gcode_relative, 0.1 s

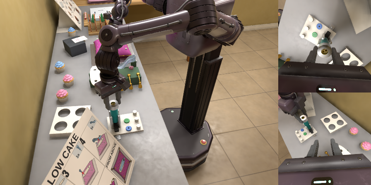R 506 -51 231, 59 43 -68, 59 -80 0, 36. L 592 163 142, 0 1 -100, 99 15 0, 41. Base. Camera 816 735 740, -39 -64 -66, -85 52 -1

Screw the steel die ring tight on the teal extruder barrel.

T2 G91 G1 X0.2 Y0.3 Z0.0 A0.0 B0.1 C-11.5 S32.0
